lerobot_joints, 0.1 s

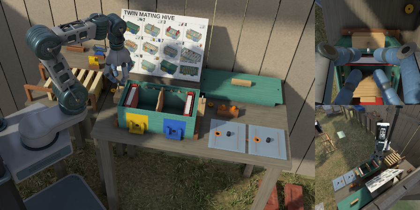R joints 3 -2 -20 124 1 76 1, 456 -17 230, 0 0 -100, 100 -7 0, 34, tips 0 -27 158, 27 0 157, 0 26 157, -27 0 158. Torso joints 575. Base. Camera -160 -1023 1223, 45 54 -70, 78 -62 2
{"j1.pos": 3.0, "j2.pos": -1.6, "j3.pos": -20.3, "j4.pos": 124.1, "j5.pos": 1.1, "j6.pos": 76.0, "j7.pos": 1.4, "grip.pos": 21, "thumb_x.pos": 0.0, "thumb_y.pos": -27.0, "thumb_z.pos": 157.7, "index_x.pos": 26.8, "index_y.pos": 0.0, "index_z.pos": 157.3, "middle_x.pos": 0.0, "middle_y.pos": 26.4, "middle_z.pos": 157.4, "ring_x.pos": -26.7, "ring_y.pos": 0.0, "ring_z.pos": 157.5, "t1.pos": 575.4, "forward.pos": 0.0, "left.pos": 0.0, "turn_left.pos": 0.0}

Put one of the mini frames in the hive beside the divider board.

{"j1.pos": 0.1, "j2.pos": -1.8, "j3.pos": -23.3, "j4.pos": 129.3, "j5.pos": 0.7, "j6.pos": 74.1, "j7.pos": 5.0, "grip.pos": 21, "thumb_x.pos": 0.0, "thumb_y.pos": -26.7, "thumb_z.pos": 157.6, "index_x.pos": 26.9, "index_y.pos": 0.0, "index_z.pos": 157.2, "middle_x.pos": 0.0, "middle_y.pos": 26.3, "middle_z.pos": 157.5, "ring_x.pos": -27.4, "ring_y.pos": 0.0, "ring_z.pos": 157.5, "t1.pos": 575.4, "forward.pos": 0.0, "left.pos": 0.0, "turn_left.pos": 0.0}
